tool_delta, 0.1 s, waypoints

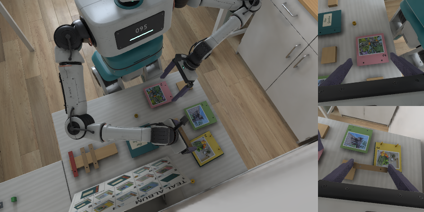R 150 957 304, 48 84 25, 46 1 -89, 115. L 77 972 557, -49 85 -21, -39 0 92, 128. Base. Camera 1024, 3 90 43, 100 -3 0

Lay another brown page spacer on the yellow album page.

R566556544500500498491 L497504507499500500500 B500500500
